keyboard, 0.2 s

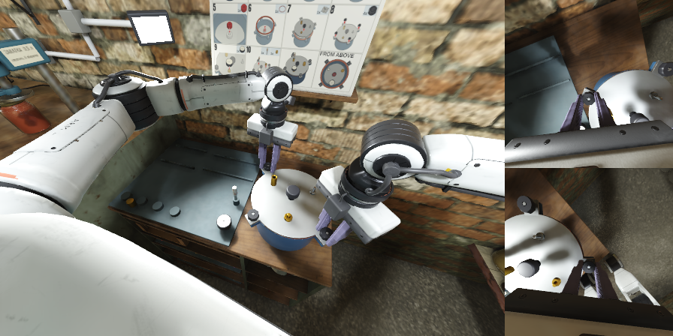R 178 398 167, 1 100 0, 37 0 -93, 28. L 52 399 393, 0 100 0, 87 0 -48, 28. Base. Head 25 46. Camera 568, 0 72 69, 100 0 0

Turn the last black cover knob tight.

R> s1 e23 x12 L> e23 x12
